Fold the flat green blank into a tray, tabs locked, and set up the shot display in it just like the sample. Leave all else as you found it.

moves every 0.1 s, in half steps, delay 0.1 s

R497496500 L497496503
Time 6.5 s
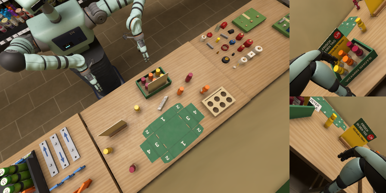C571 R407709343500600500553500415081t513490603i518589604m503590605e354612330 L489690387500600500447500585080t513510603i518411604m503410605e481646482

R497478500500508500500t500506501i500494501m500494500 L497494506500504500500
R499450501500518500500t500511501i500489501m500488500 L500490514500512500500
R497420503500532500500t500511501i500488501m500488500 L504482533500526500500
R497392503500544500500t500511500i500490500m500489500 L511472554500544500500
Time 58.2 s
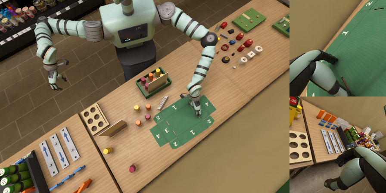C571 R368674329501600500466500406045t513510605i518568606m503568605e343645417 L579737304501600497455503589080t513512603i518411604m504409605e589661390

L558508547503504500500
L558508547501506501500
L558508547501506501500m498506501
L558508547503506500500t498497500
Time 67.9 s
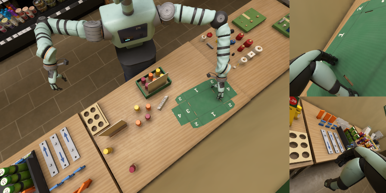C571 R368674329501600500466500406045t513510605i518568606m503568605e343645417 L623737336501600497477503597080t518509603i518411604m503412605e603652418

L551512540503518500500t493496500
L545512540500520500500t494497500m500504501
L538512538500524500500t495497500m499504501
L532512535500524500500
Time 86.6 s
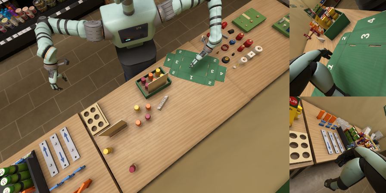C571 R368673329501600500466500406045t513510605i518568606m503568605e343645417 L590725394499600498572502569080t513531589i518390590m504391592e598649472

L482430417503454500500e510462462
L480434412500452500500e511460449
L480438418499452501500
L482446433497460500500
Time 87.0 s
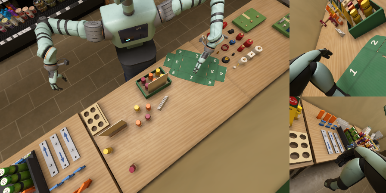C571 R369674329501600500466500406045t513510605i518568606m503568605e343645417 L587710377500600500545500589080t513531589i518390590m503390591e600643465

L485462453497472500500
L493478476
L499492493500496500500
hold
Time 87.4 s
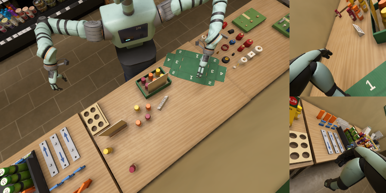C571 R368674329501600500466500406045t513510605i518568606m503568605e343645417 L584702365500600499525501597080t513531589i518390590m503389591e600636457

L500498503
hold
Le503512506
L500498503e504522507
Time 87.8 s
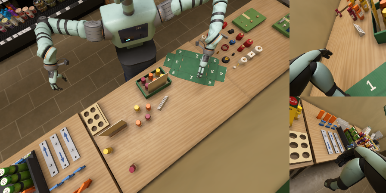C571 R368673329501600500466500406045t513510605i518568606m503568605e343645417 L584702365500600499524501597080t513531589i518390590m503389591e600636457

Le506528508
Le507536507
Le508554506
Le508572509
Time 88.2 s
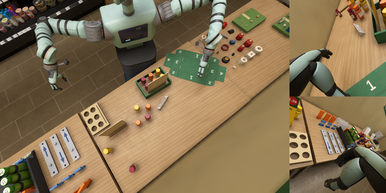C571 R368673329501600500466500406045t513510605i518568606m503568605e343646417 L584702365500600499525501597080t513531589i518390590m503389591e602642458

Le507586507
Le501596504
Le496600496
Le489602486
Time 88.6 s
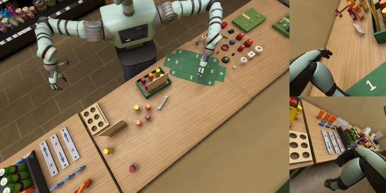C571 R368674329501600500466500406045t513510605i518568606m503568605e343646417 L584702366500600499524501597080t513531589i518390590m503389591e603661460

Le486588483
L499498501
hold
hold
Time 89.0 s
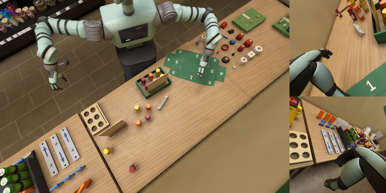C571 R368674329501600500466500406045t513510605i518568606m503568605e343645417 L584702365500600499524501597080t513531589i518390590m503389591e601678457

hold
B497504499
B492510496
B487517493
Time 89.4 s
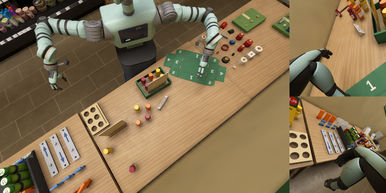C571 R368674329501600500466500406045t513510605i518568606m503568605e343645417 L584702365500600500525500597080t513531589i518390590m503389591e601677458

B483524491
B478531489
B474536486
B471541484
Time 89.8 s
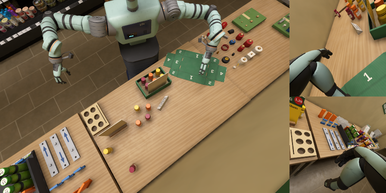C571 R373674342501600500464500407045t513510605i518568606m503568605e350645431 L589702372500600500527500596080t513531589i518390590m503389591e609677464

B468545482
B465549481
B462552480
B461555479
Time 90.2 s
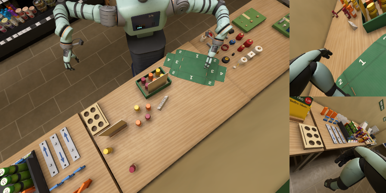C571 R383674366501600500459500409045t513510605i518568606m503568605e365645456 L601702384500600500532500595080t513531589i518390590m503389591e626677475

B460556478
B460557478
B460556479
B461555479
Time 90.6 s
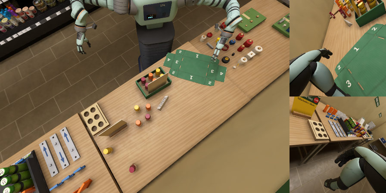C571 R399673395501600499453500412045t513510605i518568606m503568605e386645486 L617702399500600499539501592080t513531589i518390590m503389591e647677487

B462553480
B464550481
B467546482
B470541484
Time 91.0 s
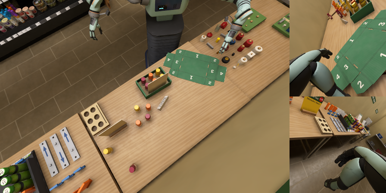C571 R415673422500600499447500415045t513510605i518568606m503568605e408645513 L633702412500600499544501590080t513531589i518390590m503389591e668677498

B474536486
B478531488
B482525490
B487518493
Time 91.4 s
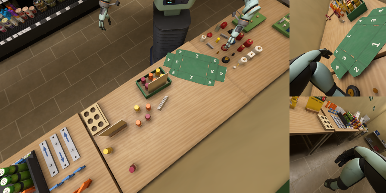C571 R427673440500600499444500417045t513510605i518568606m503568605e424645531 L644702421499600499548501588080t513531589i518390590m503389591e684677505

B492512495
hold
hold
hold
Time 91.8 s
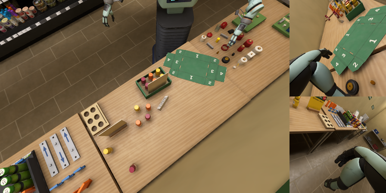C571 R432673447500600499442500418045t513510605i518568606m503568605e430645537 L649702424499600499550501587080t513531589i518390590m503389591e689677507

hold
hold
hold
R503496503
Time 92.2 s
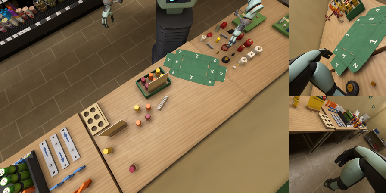C571 R431674446501600500442500418045t513510605i518568606m503568605e429645537 L648702423500600500550501587080t513531589i518390590m503389591e689677507

R504498499500500497500
R510496490499500493500
R523494483497502486500e496482484
R534492477497502480500e494472480
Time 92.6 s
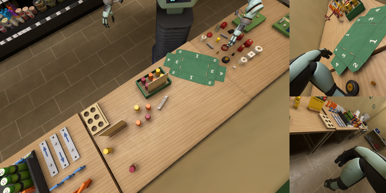C571 R432673445503600499442501418045t513510605i518568606m503568605e429645536 L648702423500600499550501587080t513531589i518390590m503389591e689677507

R547492470497502475500e493470470
R558490462497504466500e490468462
R572492456499508456500e492466452
R585490452502510448500e493464442
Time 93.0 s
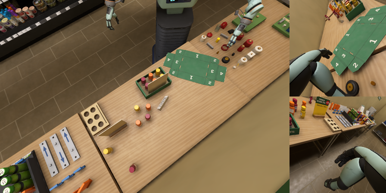C571 R443672437522597497442511420045t513510605i518568606m503568605e427638529 L648702423500600499550501587080t513531589i518390590m503389591e689677507

R601490451506512441500e494468432
R616486446511518432500e494470424
R627484446520524424500e497478412
R637480445528528415500
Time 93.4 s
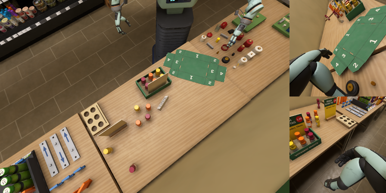C571 R466670426562579497445540427045t513510605i518568606m503568605e426631515 L648702423500600499550501587080t513531589i518390590m503389591e689677507

R643478445540534410500
R643474445554540404500e509510395
R637472442568546398500e514528393
R627476438585550396500e519550391
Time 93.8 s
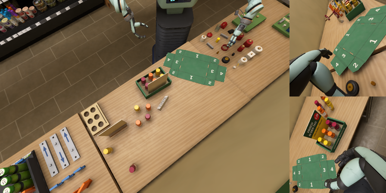C571 R498664413596525491474587459045t513510605i518568606m503568605e427630492 L648702423500600499550501587080t513531589i518390590m503389591e689677507

R613480432602550393500e523568395
R596492427619550393500e531584401
R581512422635550394500
R565536421646546394500
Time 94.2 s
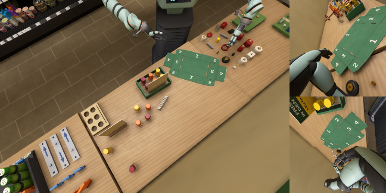C571 R523659396582471450547584528045t513510605i518568606m503568605e431643470 L648702423500600499550501587080t513531589i518390590m503389591e689677507

R552562425657540394500
R545588438666534394500
R551608452667534401500
R567610468650532424500
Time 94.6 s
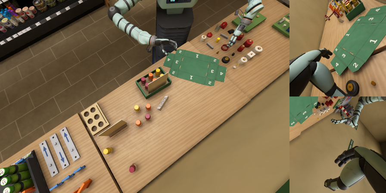C571 R534673377546510412586470541045t513510605i518568606m503568605e441668457 L648702423500600499550501587080t513531589i518390590m503389591e689677507

R581590490613526461500
R585564511579518494500
R581548527561510513500
R573538540552506518500e574520472
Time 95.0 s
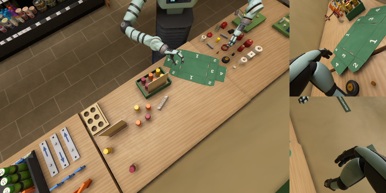C571 R551695374542566438570433475045t513510605i518568606m503568605e458689451 L648702423500600500550501587080t513531589i518390590m503389591e689677507

R566532550548502520500e575524479
R559526557544498521500e572520482
R551520559537496523500e568514483
R544514561532496524500e564510487
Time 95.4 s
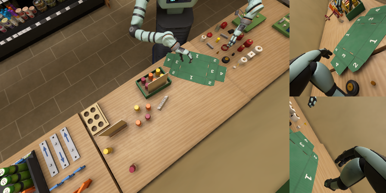C571 R566704385530590467577457453045t513510605i518568606m503568605e474694446 L648702423500600500550501587080t513531589i518390590m503389591e689677507

R535508561528494523500e561508490
R528504557523492523500e555506493
R521500550517492520500e548504494
R515498544514492517500e542502497
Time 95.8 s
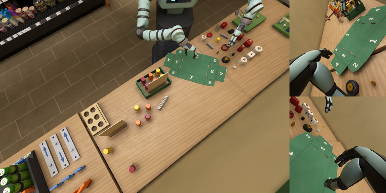C571 R574707399515598489584482450045t513510605i518568606m503568605e487696444 L648702423500600500550501587080t513531589i518390590m503389591e689677507

R513496538513492516500e538502499
R508494531508494514500e533500499
R507494524504494510500e524500499
R503494517503496506500e517500500
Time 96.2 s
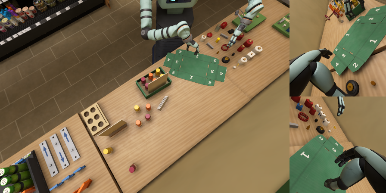C571 R577707407503600498588496453045t513510605i518568606m503568605e495697443 L648702423500600499550501587080t513531589i518390590m503389591e689677507

R501496510501498504500e511500500
hold
hold
hold
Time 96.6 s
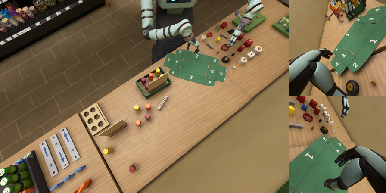C571 R578707409500600500589500455045t513510605i518568606m503568605e497697443 L648702423500600499550501587080t513531589i518390590m503389591e689677507

hold
R497496503
R494498503
R493498501
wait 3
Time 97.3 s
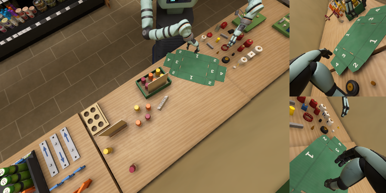C571 R578707409500600500589500455045t513510605i518568606m503568605e497697443 L648702423500600499550501587080t513531589i518390590m503389591e689677507

Li499501501m500501501
Lt500496504i498506505m500513505
Lt501489509i497513510m500550502
Lt502484512i496518513m501567482
Lt501484510m502556468
Lt501489506i498510505
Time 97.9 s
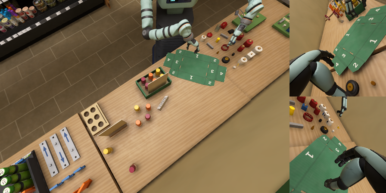C571 R578707409500600500589500455045t513510605i518568606m503568605e497697443 L648702423500600499550501587080t513522597i515401599m503436593e689677507

Lt501494503m501508486
Lt500497501m500502494
Lt499499501m500501497
Lt498499500
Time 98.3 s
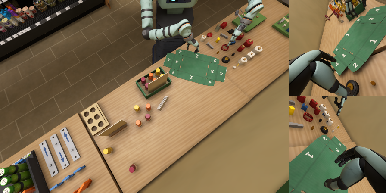C571 R578707409500600500589500455045t513510605i518568606m503568605e497697443 L648702423500600499550501587062t514511603i513411603m505463565e689677507

Rt500498500i500503500m501497499
Rt500492501i498510501m501483491
Rt500485500i497516500m501472476
Rt500482499i496515499m501475467
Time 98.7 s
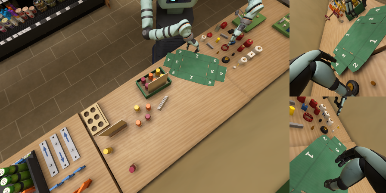C571 R578707409500600500589500455047t513508605i517572606m504563603e497697443 L648702423500600499550501587061t513511603i513411603m505464563e689677507

Rt500487498i497511497m501485468
hold
Rt500497499
Rm500500496
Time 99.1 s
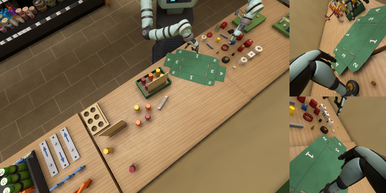C571 R578707409500600500589500455058t513491604i513586605m505537566e497697443 L648702423500600499550501587060t513510603i513411603m505464563e689677507

Rm500500498
hold
R499502501t500508500i499495499 L489500491t500493501i500510499
R501510499t500512496i499488492 L469508472t500490499i500517491
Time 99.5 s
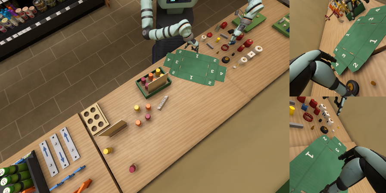C571 R578707409500600500589500455059t513490603i513586605m505537562e497697443 L648702423500600499550501587060t513510603i513411604m505464563e689677507

R506518494t500515490i500488490 L446516449501502499500t500488494i500517487e490508425
R509526492t500513487i500489487 L427522429501504499500i500511489e476522397
R510532490t500508494i500497497e501498499 L415526418501504499500i500503495e459536385
R511532492t500504499i500496499m500500499e497492497 L411526416501504499500t496501492i500502499e445544385
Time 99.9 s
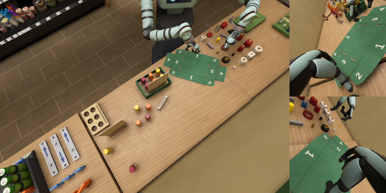C571 R580713408500600500589500455033t513508594i513570594m505537562e498699445 L636707410501600501551499586031t517492603i513432592m505464563e686679492

R510532493t500502498i500498498m501500500 L408526416501504499500e432544390
R510532493t500502498i501498498m500500499 L410526418501504499500t499501488e424538398
R510532493t500506498i501495498m500500498e503496497 L411526416t500499493e417532405
R510532493t500500499i500502500m500500501e499492493 L411526416500502500500t500497495e410526412
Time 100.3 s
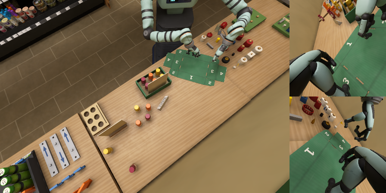C571 R582721405500600500589500455029t513511592i513568593m505537562e498699445 L617714391502600504553496584032t513493594i513433592m505464563e672687468

R507534493t500502499i500497498m500500501 L411528416501504499500t500498499
R507534493t500498499i500502499 L411528416500504497500t500498501i501503499m500500499
R506534497i500501499e503496497 L412532418499504499500t499500500i500499500
R504534499e497492494 L417542422499504499500t500499499i500501500
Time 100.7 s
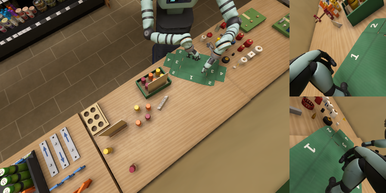C571 R585729403500600500589500455027t513512591i513566591m505537562e499699445 L598721372503600506555493583029t513491592i513434591m505464562e652690450

R501530499 L432550440500502497500t500499498i499498500
R500522500 L459554467500502497500i500499500
R500512503 L482540487
L494518500
